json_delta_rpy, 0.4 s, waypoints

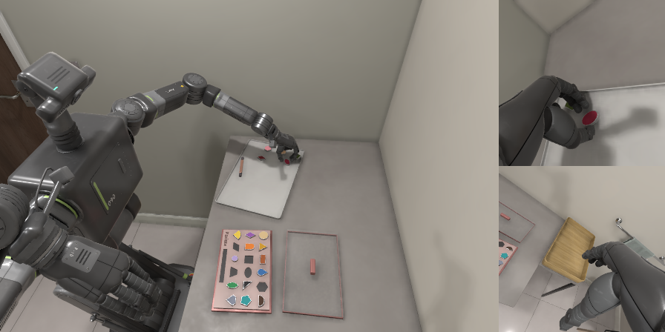R 313 -339 498, 0 0 -100, 100 0 0, 96, tips 15 -12 123, 21 106 124, 4 106 125, -13 107 122, -28 104 102. L 507 514 32, 0 0 -100, -93 -38 0, 29, tips 16 -25 125, 23 -68 125, 6 -69 126, -10 -40 66, -22 -39 60. Base. Camera 590 -538 1019, -17 70 -70, 98 19 -4

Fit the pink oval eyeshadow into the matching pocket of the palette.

{"right": {"position": {"x": -0.1, "y": 0.2, "z": 0.2}, "rotation": {"roll": 0.1, "pitch": 0.0, "yaw": 0.0}}, "left": {"position": {"x": 2.1, "y": -0.9, "z": -10.5}, "rotation": {"roll": 0.0, "pitch": 0.0, "yaw": 2.0}, "thumb": {"thumb_x": -0.2, "thumb_y": 0.6, "thumb_z": 0.0}, "index": {"index_x": 0.0, "index_y": 0.1, "index_z": 0.0}, "middle": {"middle_x": 0.0, "middle_y": 0.4, "middle_z": 0.0}, "ring": {"ring_x": 0.0, "ring_y": 0.0, "ring_z": 0.1}, "little": {"little_x": 0.2, "little_y": -0.3, "little_z": -0.2}}, "base": {"forward": 0.1, "left": 0.0, "turn_left": 0.0}}
